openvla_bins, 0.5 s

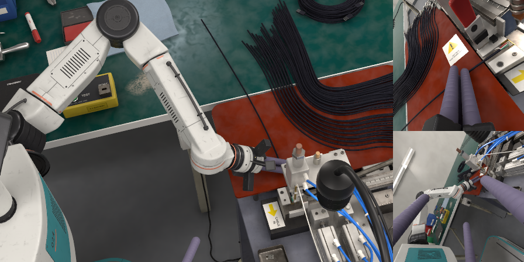R 20 268 1321, 35 -67 66, 93 35 -13, 116. L 229 91 1732, 82 15 55, -7 98 -17, 8. Camera 1531, -9 -55 -83

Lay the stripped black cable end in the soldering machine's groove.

128 128 128 128 128 128 255 128 131 123 128 128 128 1
